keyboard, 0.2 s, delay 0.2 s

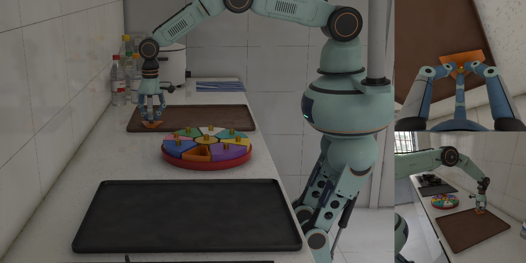R -171 477 1669, 0 100 0, -87 0 -50, 18, tips 0 -16 147, 14 8 147, -15 9 147. Base. Camera 514, 0 30 95, 100 1 0

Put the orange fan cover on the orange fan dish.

> x18 thumb 0 13 -8 index -17 -10 -12 middle 17 -9 -12
